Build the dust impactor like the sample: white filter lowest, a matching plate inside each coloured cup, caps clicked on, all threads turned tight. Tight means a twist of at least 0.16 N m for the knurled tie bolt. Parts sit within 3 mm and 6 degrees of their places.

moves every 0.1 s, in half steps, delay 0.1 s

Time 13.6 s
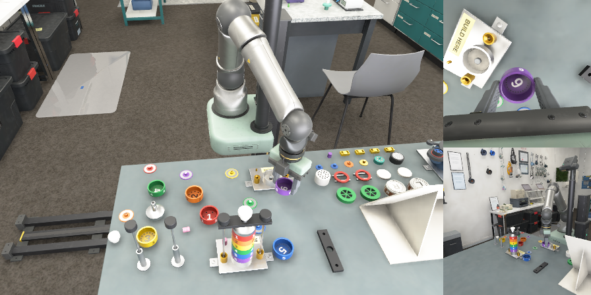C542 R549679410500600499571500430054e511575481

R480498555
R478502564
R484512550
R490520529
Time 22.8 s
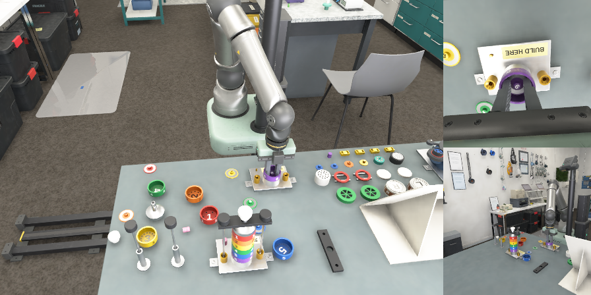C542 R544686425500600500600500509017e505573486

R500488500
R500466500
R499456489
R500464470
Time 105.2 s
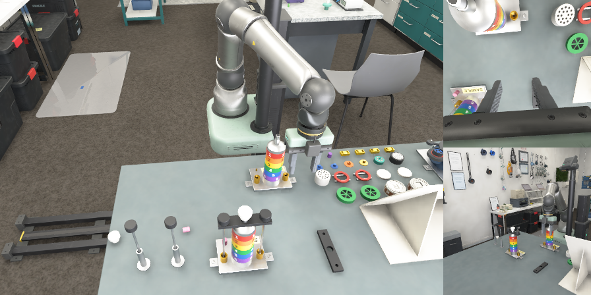C542 R560658394501600494599500510050e513581473

R540554423494500500500
R540554423493500499500
R540554423493498499500
R538556421493498499500
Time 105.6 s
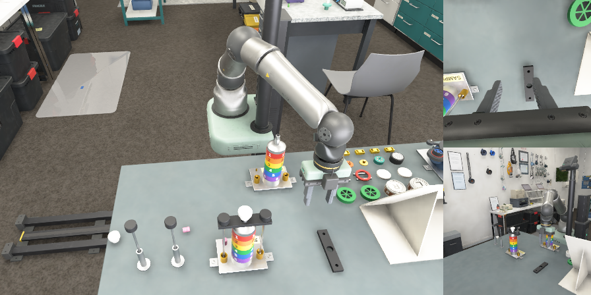C542 R569670376501600490599500510050e522597458

R536558427493500499500
R532560437493500499500
R523552456
R511538475
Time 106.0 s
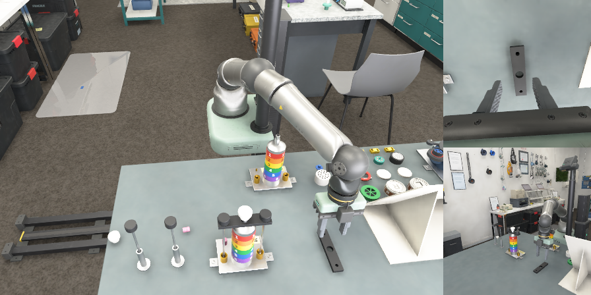C542 R576683363501599487599500511050e531614449

R504518490
hold
R500500500
hold
R499504499
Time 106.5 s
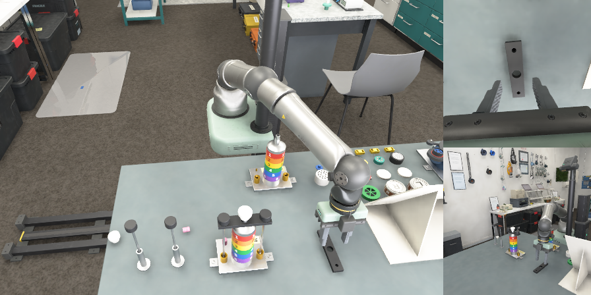C542 R576686362501599486599500511050e532616448

R499520499
R500538500
R499544501
R499540501
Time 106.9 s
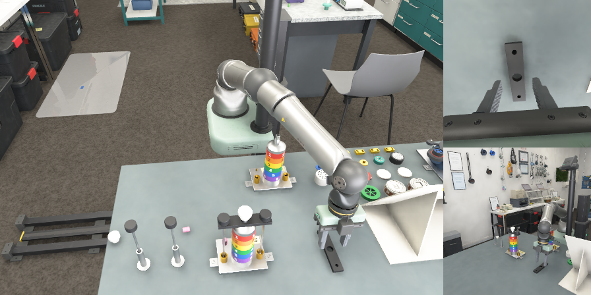C542 R576692362501599486599500511050e531618448

R500524500
hold
hold
R500500500500500500460
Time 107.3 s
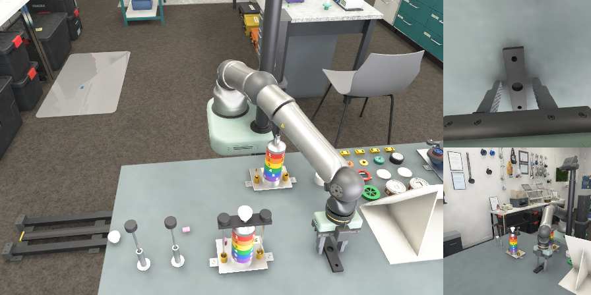C542 R576696362501599486599500511050e531619447

R500500500500500500460
R500500500500500500465
hold
R500498500
R500488500
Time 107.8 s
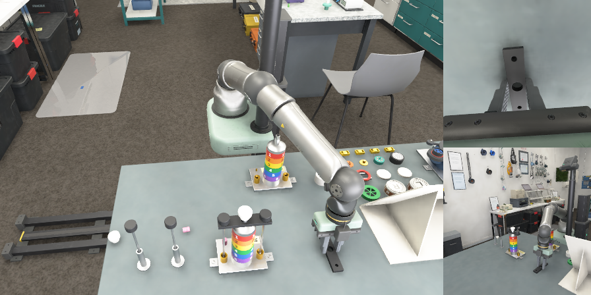C542 R576696362501599486599500511027e531619447

R500474500
R497456506
R492440515
R485430529
